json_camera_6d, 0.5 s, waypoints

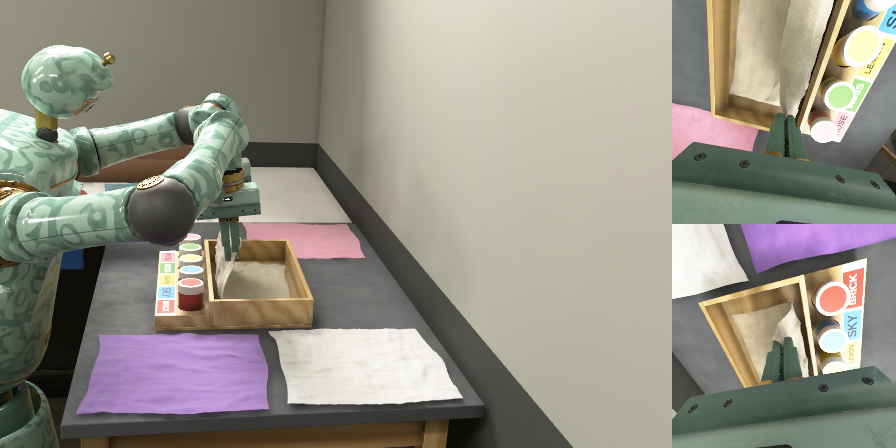R -185 52 1399, 4 95 31, -98 10 -16, 2. L -221 -7 1580, 4 95 31, -98 9 -17, 2. Base. Camera 585, 6 -95 -29
{"right": {"position": [-0.185, 0.052, 1.399], "rotation": [0.181, 0.300, -0.937, -0.983, 0.097, -0.159], "gripper": 0.002}, "left": {"position": [-0.221, -0.007, 1.580], "rotation": [0.184, 0.294, -0.938, -0.982, 0.090, -0.165], "gripper": 0.002}, "base": [0.000, 0.000, 0.000]}

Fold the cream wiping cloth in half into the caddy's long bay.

{"right": {"position": [-0.156, 0.070, 1.410], "rotation": [0.182, 0.299, -0.937, -0.982, 0.016, -0.186], "gripper": 0.002}, "left": {"position": [-0.192, 0.011, 1.591], "rotation": [0.184, 0.293, -0.938, -0.982, 0.008, -0.189], "gripper": 0.000}, "base": [0.000, 0.000, 0.000]}
